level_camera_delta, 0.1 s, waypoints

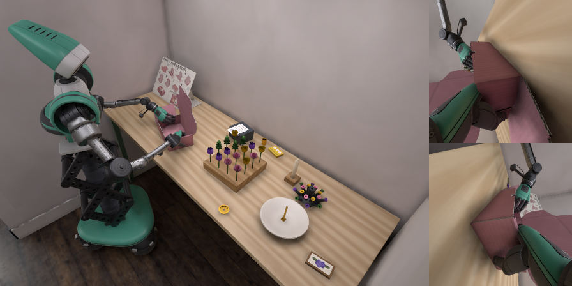R -198 999 1196, 48 80 37, -47 -13 88, 5, tips 15 34 124, 21 53 124, 4 55 124, -12 55 122, -27 57 109. L -297 997 1423, 68 66 32, -39 -4 92, 0, tips 13 -37 124, 23 -49 124, 3 -49 124, -12 -49 121, -27 -49 109. Base. Camera 1026, 0 64 77, 100 1 0

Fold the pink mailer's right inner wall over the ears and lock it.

R500513500501499499495t501518494i500495498m500499500r500497499l500498499 L501510503499501500501t506472487i497511494m501507497r501503499l500501500 B500500500
